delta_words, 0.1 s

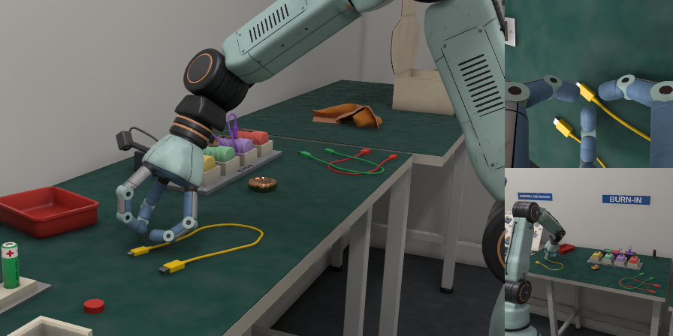R -149 358 957, -40 84 -36, 62 54 57, 24, tips 0 -19 132, 18 10 133, -18 10 132. Base. Camera 381, 1 26 97, 100 -3 0

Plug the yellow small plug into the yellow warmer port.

R right 4 down 7 near 5 ccw 1 close 9t500504498i493496496m507496496 B500500500
